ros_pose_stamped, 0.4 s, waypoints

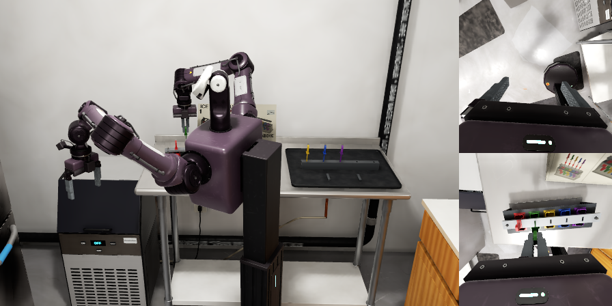R 483 -367 231, 0 -1 -100, -83 -56 1, 6. L 425 360 283, 1 5 -100, -5 -100 -5, 110. Base. Camera -662 1349 1067, 42 -80 -42, -88 -47 0
right_pose: {position: {x: 0.4834, y: -0.3675, z: 0.2307}, orientation: {x: 0.884, y: -0.467, z: 0.001, w: 0.005}}
right_gripper: {position: 0.0063}
left_pose: {position: {x: 0.4251, y: 0.3603, z: 0.2833}, orientation: {x: -0.999, y: 0.026, z: -0.002, w: 0.026}}
left_gripper: {position: 0.1100}
base: {forward: 0.0000, left: 0.0000, turn_left: 0.000}

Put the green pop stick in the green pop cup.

right_pose: {position: {x: 0.4845, y: -0.3698, z: 0.1798}, orientation: {x: 0.883, y: -0.469, z: 0.002, w: 0.002}}
right_gripper: {position: 0.0003}
left_pose: {position: {x: 0.4259, y: 0.3587, z: 0.2826}, orientation: {x: -0.999, y: 0.028, z: -0.001, w: 0.025}}
base: {forward: -0.0003, left: -0.0003, turn_left: 0.001}
